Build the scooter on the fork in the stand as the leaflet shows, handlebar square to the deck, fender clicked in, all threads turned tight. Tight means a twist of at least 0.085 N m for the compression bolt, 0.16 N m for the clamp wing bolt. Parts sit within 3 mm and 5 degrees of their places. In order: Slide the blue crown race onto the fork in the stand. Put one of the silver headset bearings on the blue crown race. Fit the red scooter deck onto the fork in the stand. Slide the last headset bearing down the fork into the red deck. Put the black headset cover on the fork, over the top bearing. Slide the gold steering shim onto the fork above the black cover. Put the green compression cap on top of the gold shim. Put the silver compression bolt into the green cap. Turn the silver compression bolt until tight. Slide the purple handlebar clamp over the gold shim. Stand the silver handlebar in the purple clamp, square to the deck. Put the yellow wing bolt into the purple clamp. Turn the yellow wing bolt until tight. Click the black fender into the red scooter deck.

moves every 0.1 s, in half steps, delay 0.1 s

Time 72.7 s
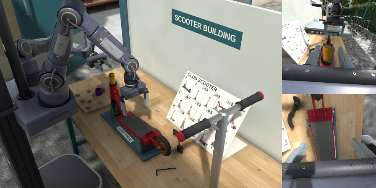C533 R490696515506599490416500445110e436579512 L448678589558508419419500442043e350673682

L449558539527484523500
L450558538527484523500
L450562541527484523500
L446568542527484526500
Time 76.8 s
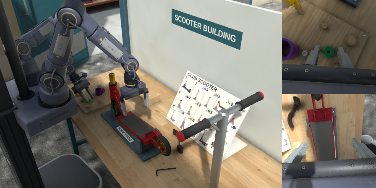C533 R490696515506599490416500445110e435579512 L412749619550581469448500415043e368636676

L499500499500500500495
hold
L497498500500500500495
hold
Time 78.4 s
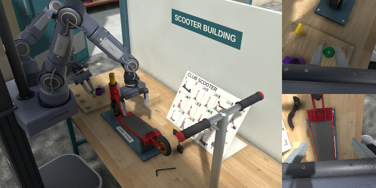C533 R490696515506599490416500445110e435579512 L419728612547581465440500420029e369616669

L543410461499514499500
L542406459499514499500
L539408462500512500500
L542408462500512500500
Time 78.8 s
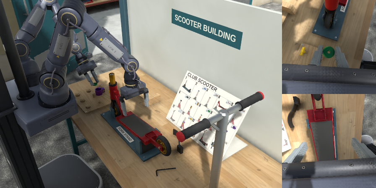C533 R490696515506599490416500445110e435579512 L428708604543581460432500427029e367600658

L542408462499514499500e481460471
L540406461499514499500e483470478
L540406461500512500500e487474476
L540412461500512500500e495478473
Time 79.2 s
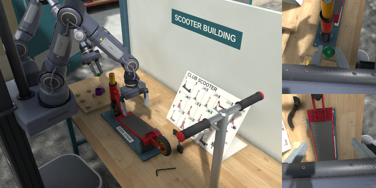C533 R490696515506599490416500445110e436579512 L437689595539581456425500434029e363590650

L546424458500514497500e512488473
L551444452499512499500e531500474
L558474445500510500500e555516472
L562498443500510500500e567526470
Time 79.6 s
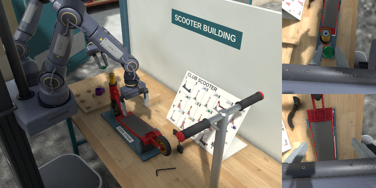C533 R490697515506599490416500445110e436579512 L448675586535581453420500441029e365587644

L550508454499508499500e559526476
L530508471499506499500e538518484
L512502487500502497500e517510494
hold
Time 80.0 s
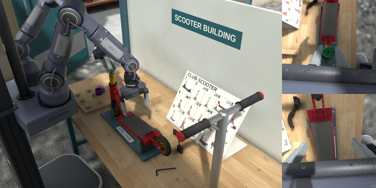C533 R490697515506599490416500445110e436578512 L457676577532581451416500445029e377592639

hold
hold
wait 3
L496498502
hold
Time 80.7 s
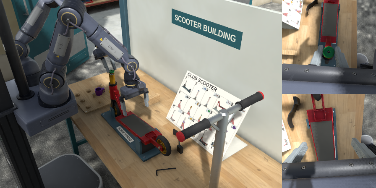C533 R490697515506599490416500445110e436578512 L458676577533581451416500445029e377592639

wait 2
L497500500
L497502500
L497504500
L497506500
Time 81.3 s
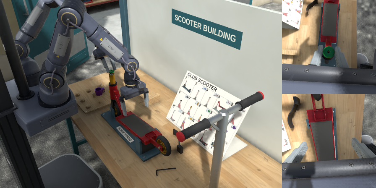C533 R490697515506599490416500445110e436578512 L457676577533581451416501445029e377592639

L497510500
L497514500
L496512502
L496508502500500500514
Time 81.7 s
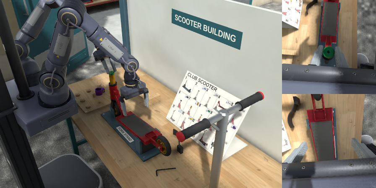C533 R490697515506599490416500445110e436578512 L458679577533581451416500445029e378593639

L497502500
hold
hold
hold
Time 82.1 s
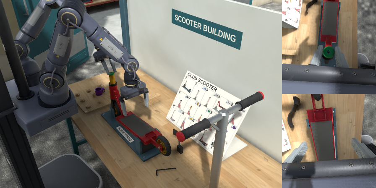C533 R490696515506599490416500445110e436578512 L457680577533581451416500445029e378594639

hold
hold
hold
L492492509
L483484520
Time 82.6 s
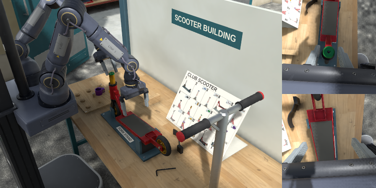C533 R490696515506599490416500445110e436578512 L457680577533581451416500445043e379594639

L473476537
L462476552504504501500
L453496558510512504500
L449520559513518507500
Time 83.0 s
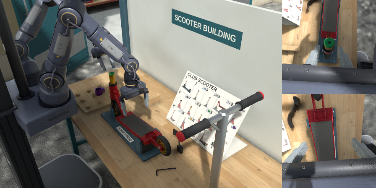C533 R490696515506599490416500445110e435578512 L453676585532582452416501446043e372591643

L448544561519522509500
L445556564523526511495e498512517
L445562561523528511500
L445564564524528509500
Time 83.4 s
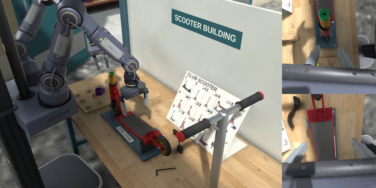C533 R490697515506599490416500445110e436579512 L442684597520589459408502460043e368591647

L446566562523526508500
L449570559524526507495
L452578559526526505500
L453580558523526502495e521520504
